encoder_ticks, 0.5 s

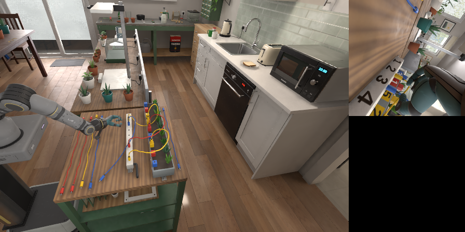R joints 27 57 27 104 -56 -44 -68, 616 87 877, 93 -1 -38, 4 100 8, 13, tips 14 22 91, 14 57 92, 6 37 62. Torso joints 565. Base. Camera 696 -763 1595, 22 75 -63, 97 -24 6
2356,2692,2359,3236,1414,1542,1272,13,14,22,91,14,57,92,6,37,62,565,0,0,2048

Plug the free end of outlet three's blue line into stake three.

2378,2558,2403,3460,1934,1437,1169,13,14,22,91,14,57,92,6,37,62,565,0,0,2048
